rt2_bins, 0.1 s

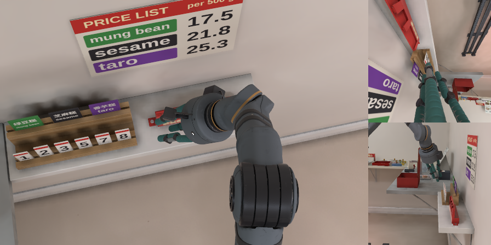R 631 105 185, 32 47 -82, -81 -31 -49, 30. Base. Camera 247 193 1300, 33 -11 -94, -31 -95 1

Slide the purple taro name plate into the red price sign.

0 130 133 129 122 116 151 196 128 128 128
